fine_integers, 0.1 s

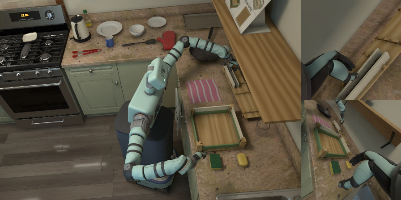R 450 -352 1140, 12 19 -98, 51 83 22, 60, tips 12 3 104, 17 76 106, 4 76 105. L 532 523 1049, 0 0 -100, -94 -33 0, 14, tips 13 -26 105, 18 -52 106, 4 -53 106. Base. Camera 508 -1023 2421, -27 60 -76, 94 34 -7
45026,-35233,113980,8367,29446,3305,5977,1239,341,10421,1742,7570,10561,355,7586,10505,53201,52313,104891,25624,-18167,22,1448,1284,-2581,10466,1753,-5245,10580,387,-5333,10558,0,0,0

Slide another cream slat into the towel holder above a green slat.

45003,-35257,113982,8365,29448,3307,5992,1242,331,10420,1741,7587,10559,357,7602,10506,53886,54577,103971,26551,-16931,-1,1438,1210,-2570,10467,1755,-5239,10581,389,-5322,10556,2,6,-2
